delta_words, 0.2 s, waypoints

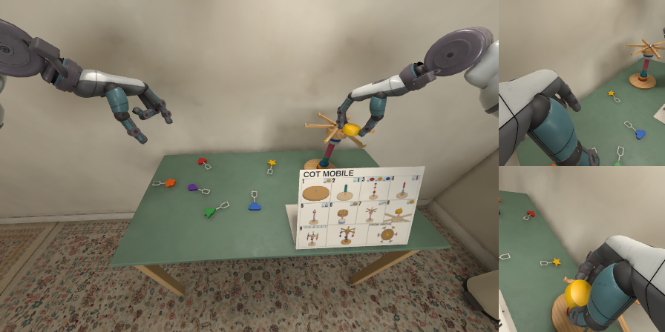R 346 286 496, -1 100 -1, -57 0 82, 45, tips 20 24 153, 34 89 155, 9 89 154. L -265 239 415, 37 92 -11, -35 3 -94, 54, tips 21 -7 154, 21 -108 155, 9 -54 92. Base. Head -2 43. Camera 644, 0 69 73, 100 0 0

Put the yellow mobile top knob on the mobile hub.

R right 40 down 10 away 90 ccw 9 close 15t501515497i499492499m500493498 L right 90 down 40 away 40 tipnear 6 cw 2 tipright 19 close 11t500495499i501506500m500500499 B500500500
